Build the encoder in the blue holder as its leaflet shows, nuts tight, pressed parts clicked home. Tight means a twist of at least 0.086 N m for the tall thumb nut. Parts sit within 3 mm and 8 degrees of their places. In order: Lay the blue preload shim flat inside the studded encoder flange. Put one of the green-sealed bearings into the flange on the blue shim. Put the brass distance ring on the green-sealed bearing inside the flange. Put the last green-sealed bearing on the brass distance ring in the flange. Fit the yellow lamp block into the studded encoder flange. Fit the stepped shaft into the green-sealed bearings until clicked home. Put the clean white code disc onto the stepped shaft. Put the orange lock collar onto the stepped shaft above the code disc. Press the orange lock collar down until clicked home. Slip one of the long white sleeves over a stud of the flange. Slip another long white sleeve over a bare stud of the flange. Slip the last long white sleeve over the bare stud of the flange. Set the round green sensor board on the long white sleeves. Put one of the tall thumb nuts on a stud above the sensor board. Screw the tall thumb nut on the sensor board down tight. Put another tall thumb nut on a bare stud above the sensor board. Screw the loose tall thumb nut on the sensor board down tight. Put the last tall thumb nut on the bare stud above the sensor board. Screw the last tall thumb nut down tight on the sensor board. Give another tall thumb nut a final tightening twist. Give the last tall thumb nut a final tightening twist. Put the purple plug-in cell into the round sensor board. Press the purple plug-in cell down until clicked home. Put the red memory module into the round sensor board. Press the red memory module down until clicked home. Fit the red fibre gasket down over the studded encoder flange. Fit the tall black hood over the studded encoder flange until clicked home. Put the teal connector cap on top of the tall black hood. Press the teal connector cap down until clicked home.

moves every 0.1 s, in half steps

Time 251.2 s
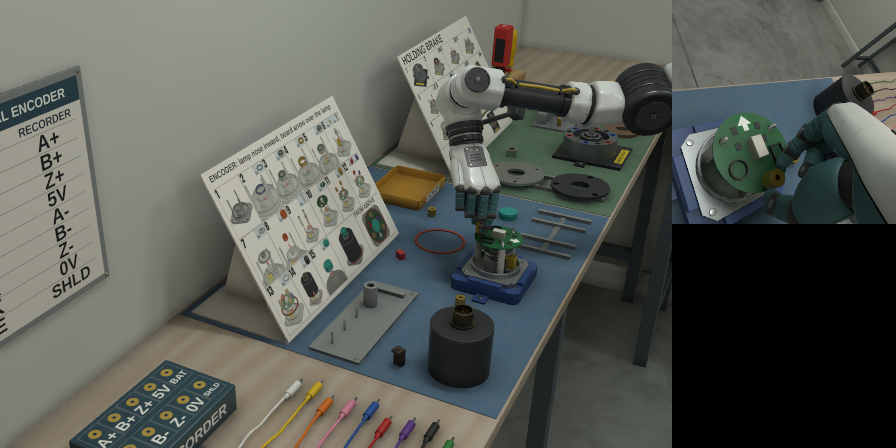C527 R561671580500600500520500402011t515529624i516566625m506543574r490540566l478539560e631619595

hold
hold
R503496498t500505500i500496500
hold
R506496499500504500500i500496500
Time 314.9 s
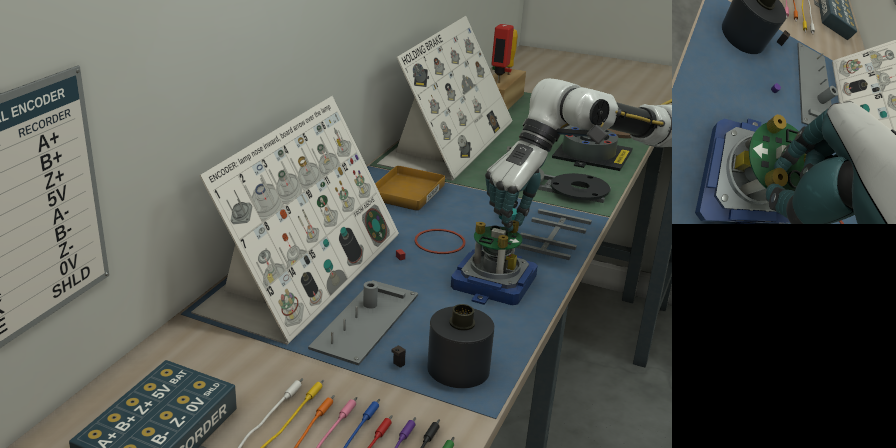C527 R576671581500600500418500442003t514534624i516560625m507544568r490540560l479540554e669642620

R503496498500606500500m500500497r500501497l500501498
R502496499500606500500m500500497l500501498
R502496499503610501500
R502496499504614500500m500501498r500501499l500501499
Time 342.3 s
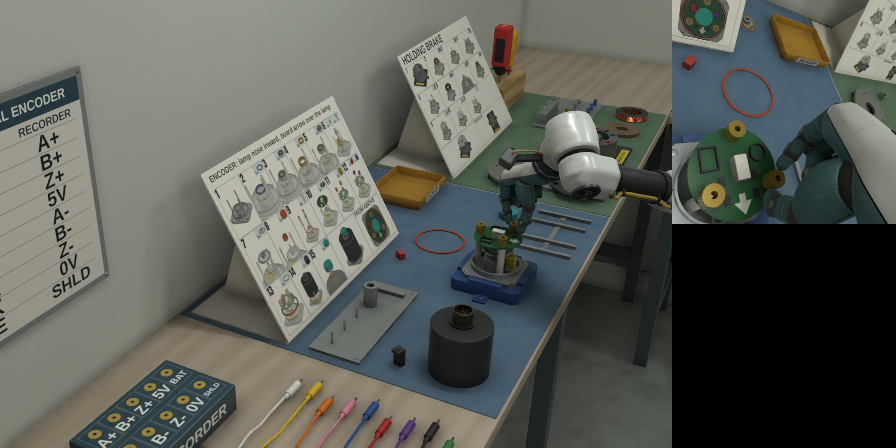C527 R577671581500600500463500593011t514529624i515565625m507544567r490541560l479539553e661648572

R502480499m499499506r500499505l500499503
R502472499m499501504l500500502
R503468498m500501504r500501503l500500502
R503474498r500500502
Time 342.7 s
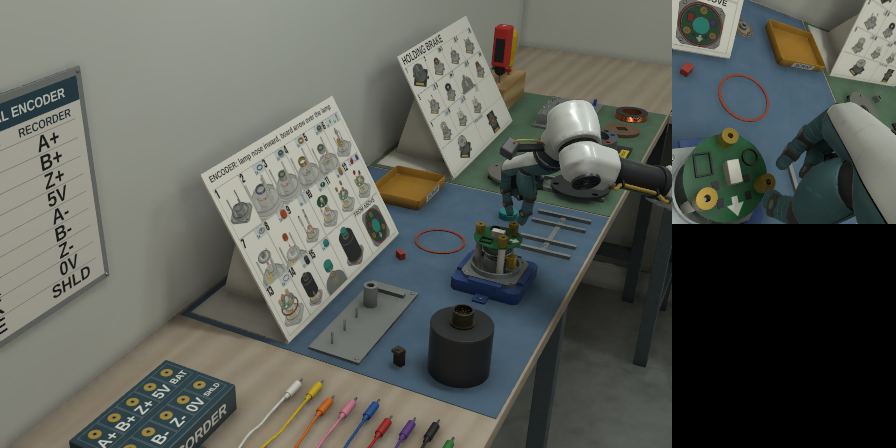C527 R577666581500600500463499593011t514529624i515565626m506544572r490540564l478539557e660647572

Rm500500502r500500502
R502494499m500500501l501500502
hold
Rm500500501
Rl500500501
Rt500496501i499505501
Rt500485503i499518502
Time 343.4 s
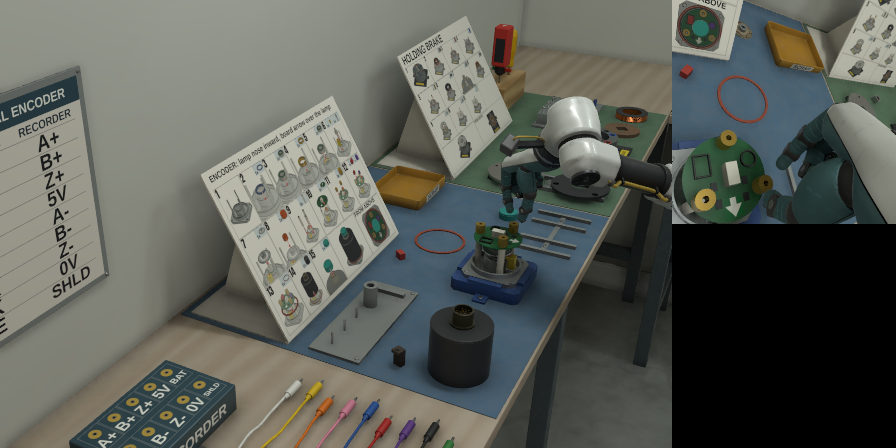C527 R576666581500600500463500593011t514529624i515565626m507543574r490540566l479539559e659647571

Rt500471501i499531500
Rt501466498i501533497
Rt501473497i501523496
hold
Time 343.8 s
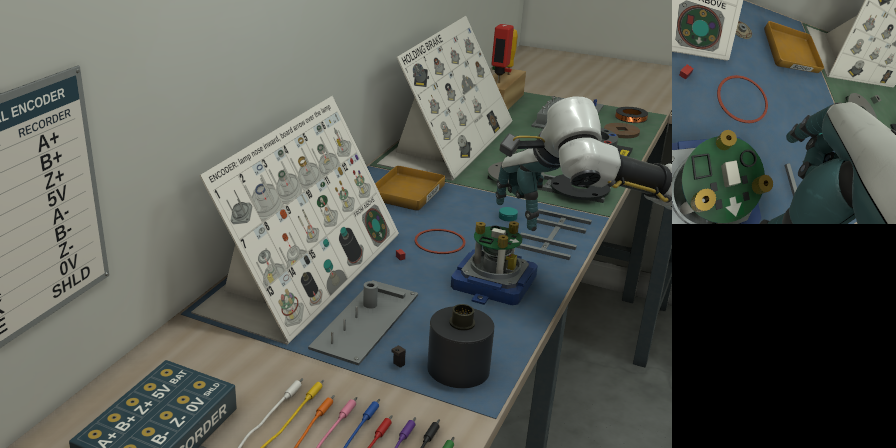C527 R576666581500600500463500593065t515494624i515602625m506544574r490540566l479539560e659647571

Rt500494499
hold
hold
R503496498500496500500t500509502i500496502
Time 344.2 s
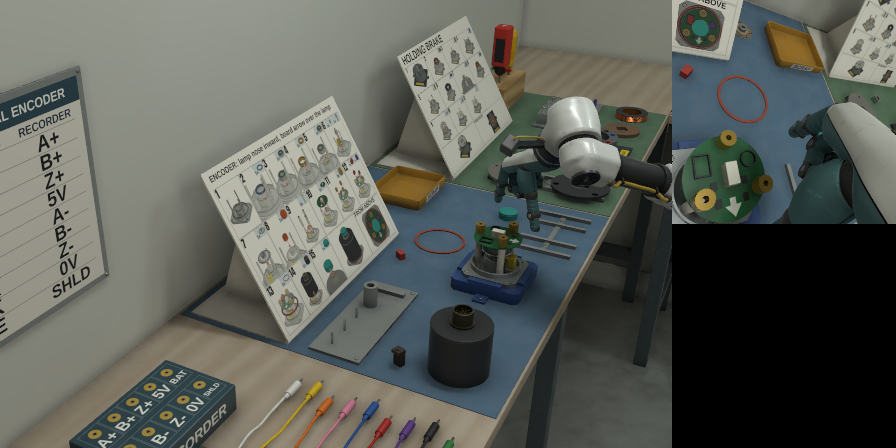C527 R577666581500600500463500593072t515488623i515606624m506544574r490540566l479539560e659647571

R502496499500492500500t500517501i500489502
R502496499500488500500t500515499i500489501
R503496501500484500500t500511495i500487496
R503496501500480500500t500509489i500489491
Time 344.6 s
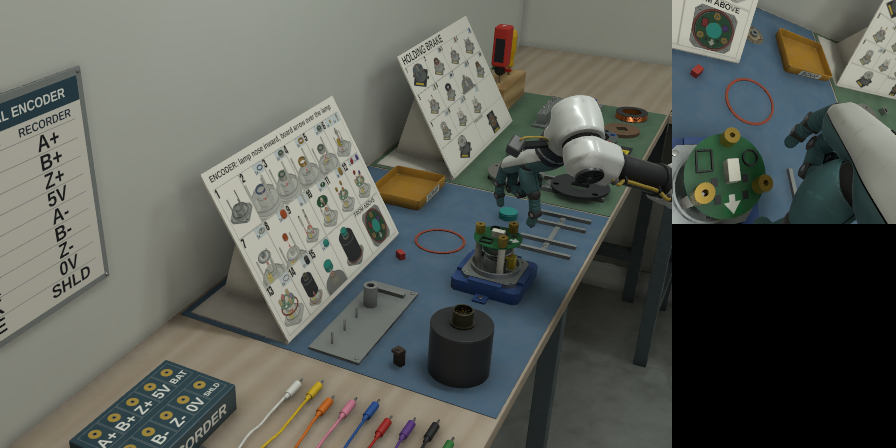C527 R577666581500600500454500589045t515506621i515589623m506544574r490540566l479539560e661648572

R502494499500476500500t501511485i501486483
R502494499500474500500t501510487i501489486
R503494498500472500500t501512492i501490492
R503496498500472500500i501490498
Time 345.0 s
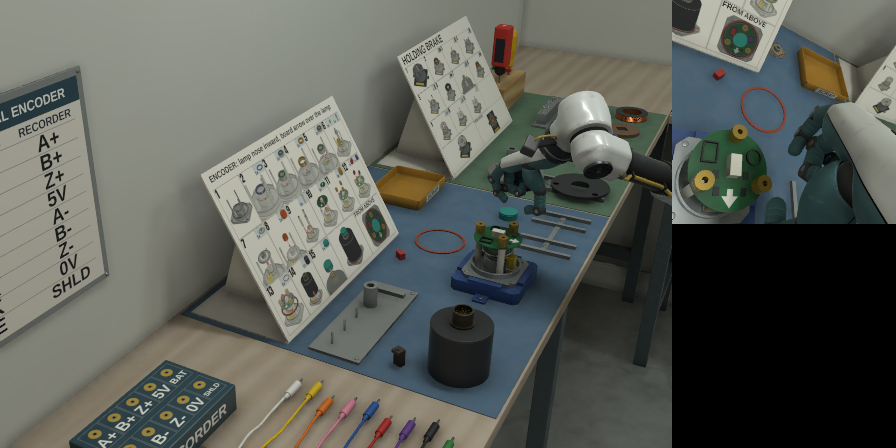C527 R576665581500600500440500580026t516518607i516575608m506544574r490540566l479539560e663650575

R503496501500472500500t500505499i500495500
R502496499498472501500t500501500i501495500
R502496499498470501500
R502496499501470502500
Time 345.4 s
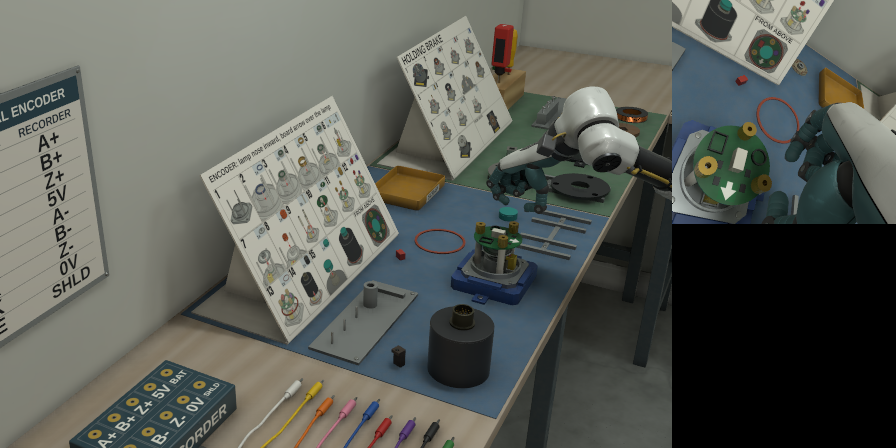C527 R576665581500600500423500564017t517523606i517567608m506544574r490540566l479539560e666651580

R502494499501470502500t501503500i500499500
R502494499500472500500
R502496499500472500500t500500499i500499500
R503498501500472500500t500503498i501495498m500500499r500500499l500500499
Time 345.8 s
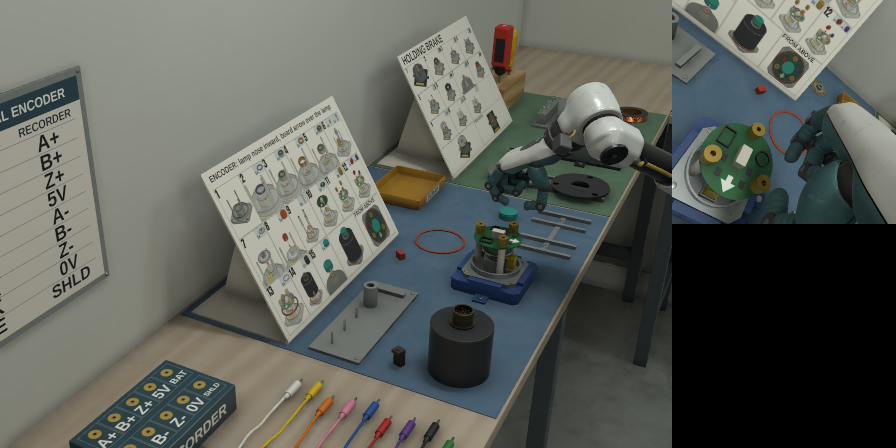C527 R576665581500600500411500546015t517525606i517566608m506544574r490540566l479539560e668652585

R502496499500470500500t500502500i500499500m499500500r500501500l501500500
R502496499500470500500t500504500i500496499m500500499r500500499l500500499
R502498499500472500500t500500501i499502501m500500501r500500501l500500501
R502502499500472500500
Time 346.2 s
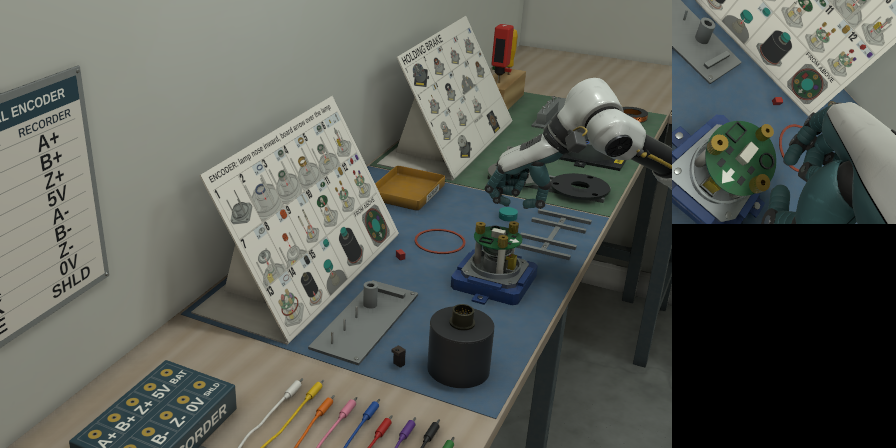C527 R576665582500600501404500529010t517528606i518564607m506543574r490540566l479539559e669652592

R502504499498472501500m500500501
R502508499498472501500
R502510499500474500500i500501500
R502512499500478500500
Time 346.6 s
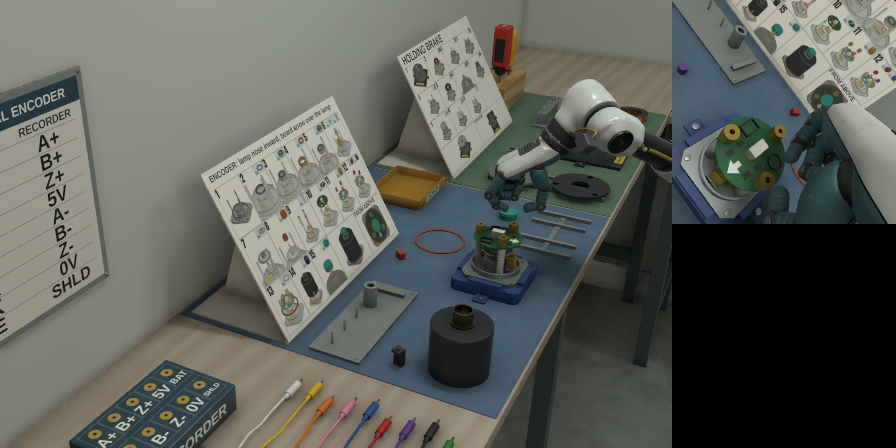C527 R576667582500600500400500507013t517527606i517566608m506543575r490540566l479539560e671651599

R502512499500480500500
R502514499500486500500
R502514499500490500500
R501512497
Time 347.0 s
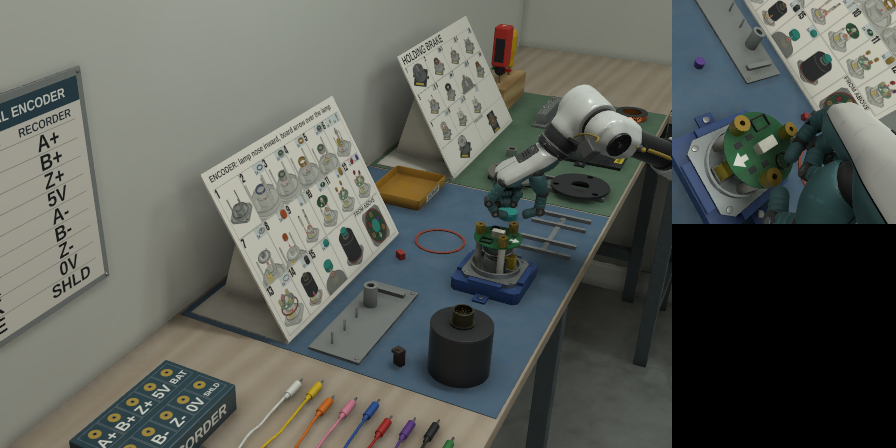C527 R576671582500600500400500498013t517527606i517567608m506543575r490540566l479539560e672651603

R501510497
R503506498
R503504498
R502502499
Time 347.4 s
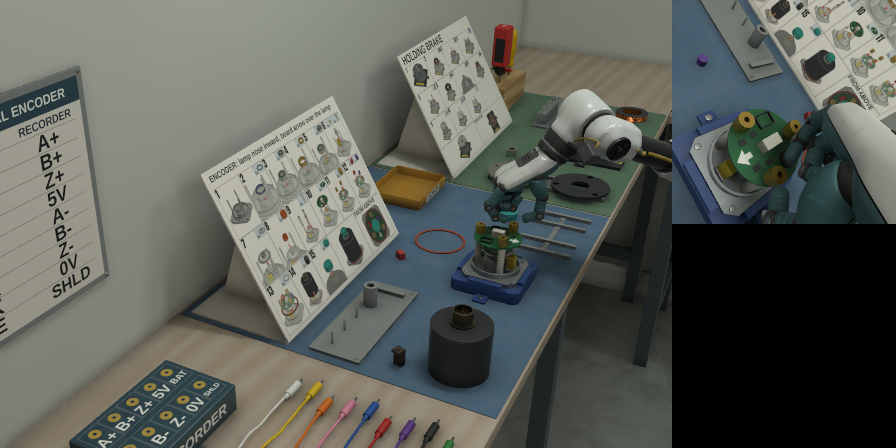C527 R577673582500600500400500498013t517527606i517567608m506543575r490540566l479539560e673651603

hold
hold
hold
R501500497
R500504496500498500500
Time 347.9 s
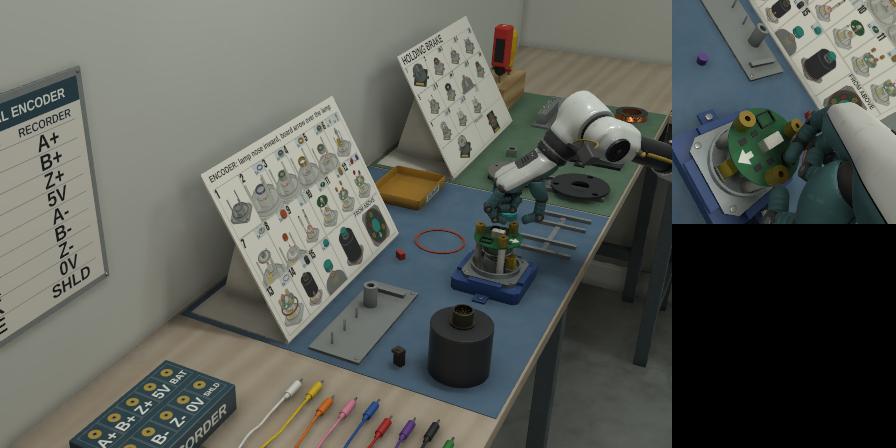C527 R576673582500600500400500497013t517527606i517567608m506543575r490540566l479539560e673651603

R500508496
R501508497
R502506499
R502504499
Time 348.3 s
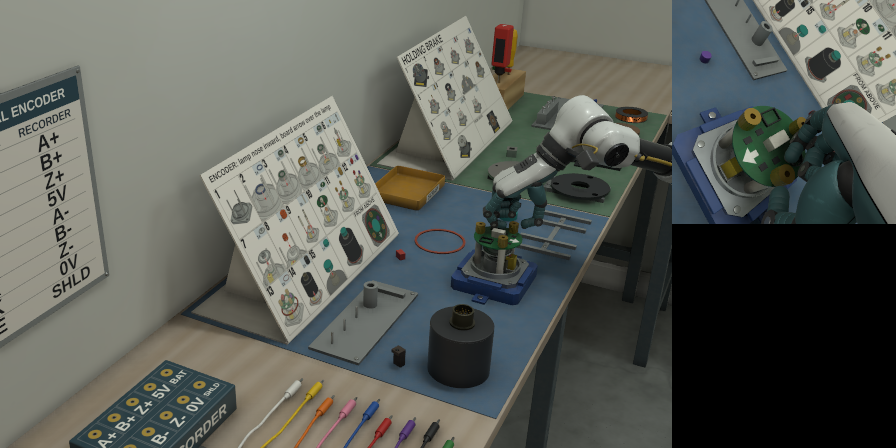C527 R576675581500600500400500497013t517527606i517567608m506543575r490540566l479539560e674651603

hold
hold
hold
Rt500505500i500495500
hold
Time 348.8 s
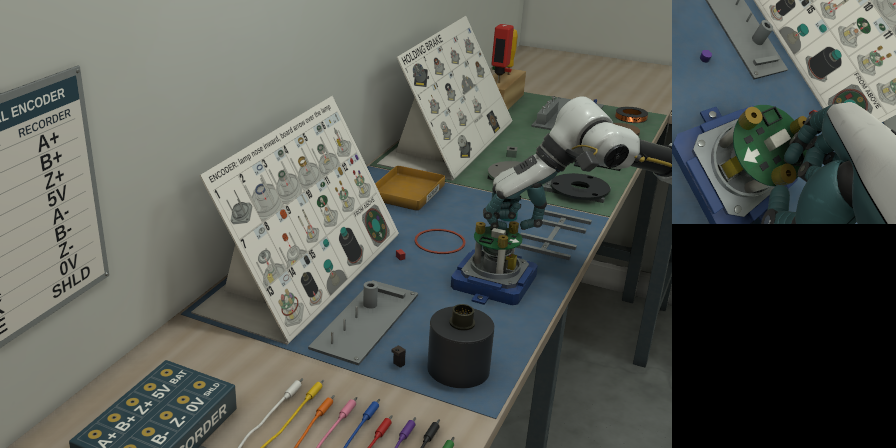C527 R576676581500600500400500497010t517529606i517564608m506543575r490540566l479539560e674652603

Ri500495500
Ri500495500
Rt500498500i501495500
Rt501502498i501495497m500500499r500500499l500500499
R502498499501506502500t502516491i503484489m500500497r500500497l500500498
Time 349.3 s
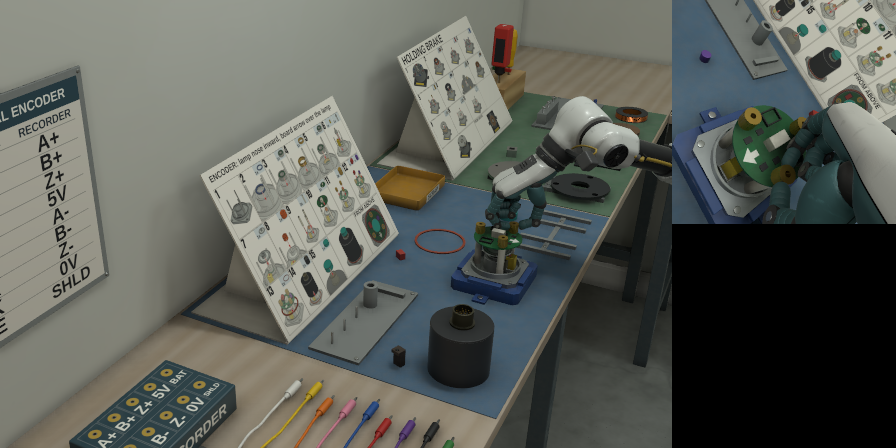C527 R576676582500600500400500497006t517531606i518560608m506543574r490540566l479539560e674651603

R503498498501514502500t504527483i506476480l501500497
R505496497498526501500t504529481i506474478m500500497r500500497
R504496495500538500500t504529480i504471477m500500497r500500497l501501497
R503496498500548500500t505530479i506471476m500500497r500500497
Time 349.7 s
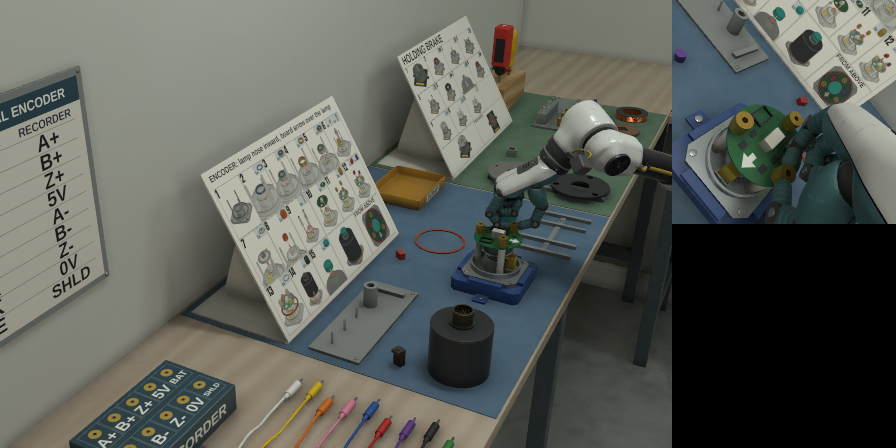C527 R576676581500600500402500519003t517534606i519560608m506543570r490540562l479540556e675653597

R503496498500554500500m500500497r500500497l500500498
R502498499500558500500i507470475m500500497r500500497l500500498
R502498499500558500500
R502498499500558500500m500500497r500501497l500501498
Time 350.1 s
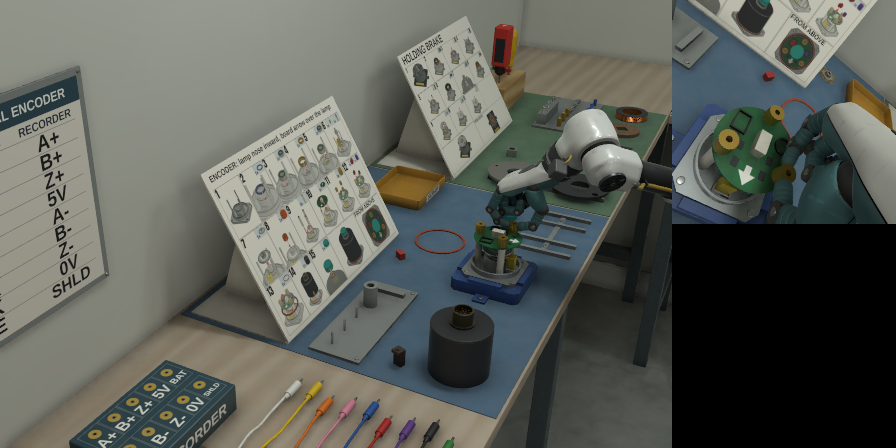C527 R577676581499600500414500552003t516534606i518561608m506544567r490540559l479540554e672654585

R502498499502558499500
R503498498502556499500
R503498498500554500500m500501498r499501499l500501498
R504498500499552498500
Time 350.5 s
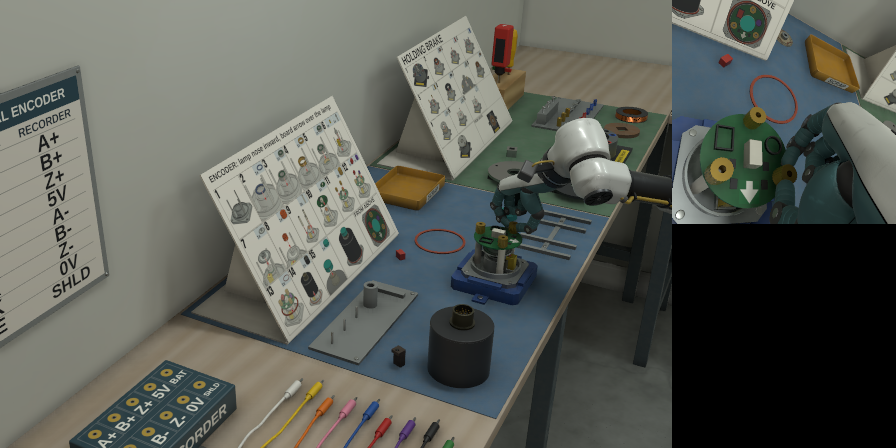C527 R576676581499600500445499584003t514535606i519561608m506544564r490541557l478541551e667651576

R504498500499550498500
R504498500500546500500t508528478m500501499r500502499
R504498500500538500500
R504498500499524498500
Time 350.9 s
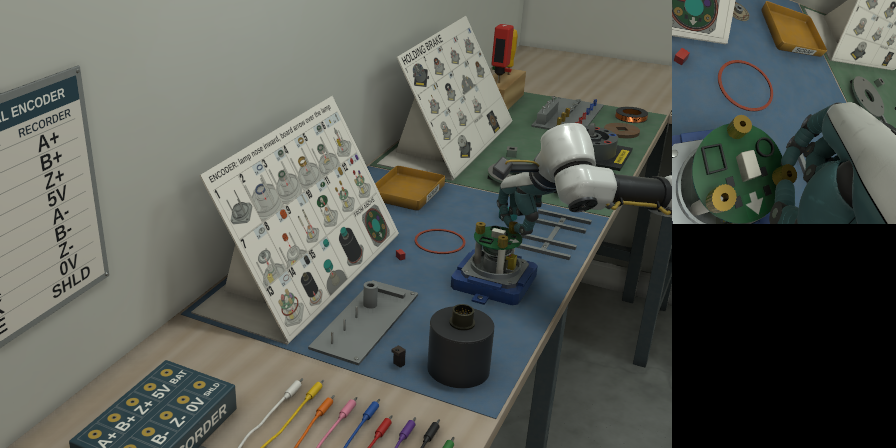C527 R577676581499600501472499596004t514535606i519561608m506545563r490543556l478542551e661648571

R504498500499510498500
hold
hold
hold
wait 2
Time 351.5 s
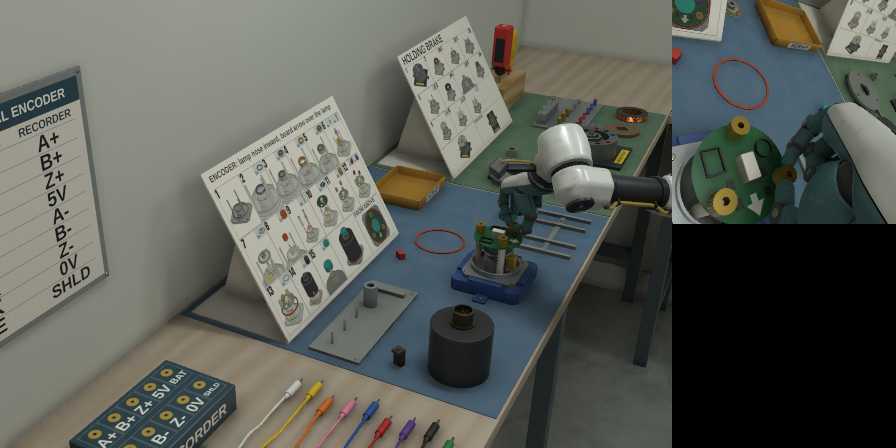C527 R577676581500600501475499597004t514535606i519561608m506545562r490543556l478542551e660647571

hold
Rt509528477
hold
Rt504518489i503481488
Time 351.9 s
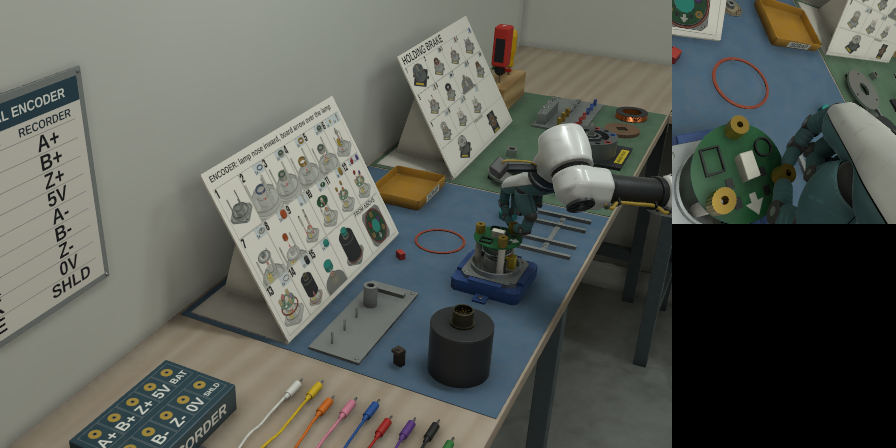C527 R577676581500600501475499597004t516535606i519561608m506545562r490543556l478542551e660647571

Rt499502499i500498499
Rt498498500i499502500
Rt498496500i499504500
Rt499493500i499507500m500499502r500499502l500499501
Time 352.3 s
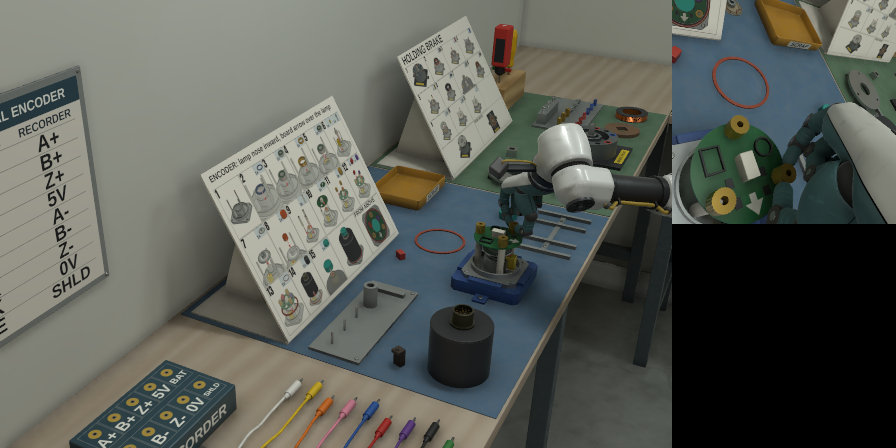C527 R577676581500600500475500597008t515531606i518563608m506545562r490543556l478541551e660647571

Rt501493501m500498507r500498504l500499503
Rt502497500i500502499m500498507r500497505l501498506
Ri500500499m500499507r500499506
R503488498m500500505
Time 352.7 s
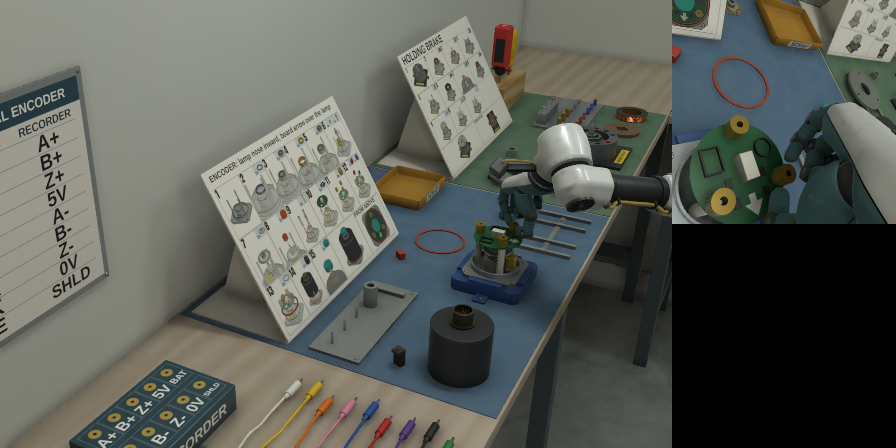C527 R577676581500600500474500597013t517527606i518567608m506543571r490540562l479539556e660647571

R502472496500498500500r500500504l500500502
R500460496500486500500m500501502r500500502l500500502
R496460489500466500500r500500502
R492470484500442500500m500500501l500500502
